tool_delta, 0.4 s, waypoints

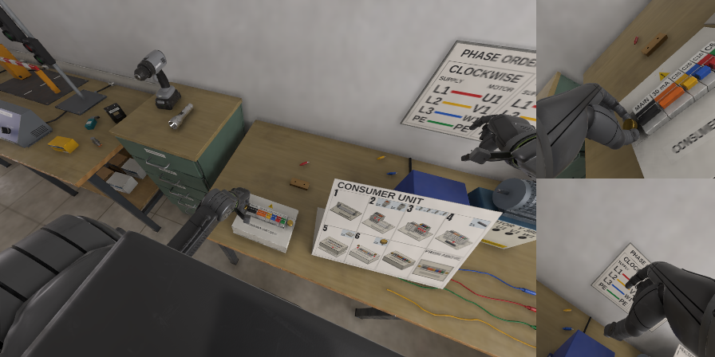R 452 314 318, 17 89 43, 33 -46 82, 42, tips 13 2 104, 13 77 105, 5 37 63, -8 34 56, -18 33 50. L -86 648 329, 0 100 0, -37 0 -93, 7, tips 14 -25 104, 13 -52 106, 6 -38 58, -8 -34 53, -18 -34 47. Base. Head 22 55. Camera 1506, 0 82 57, 100 0 0

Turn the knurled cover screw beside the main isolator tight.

R500500500500500500499t500501500m500500500r500500500l500500500 L500500500500500500493t496487497i504514496m500500499r500500500l500500500 B500500500
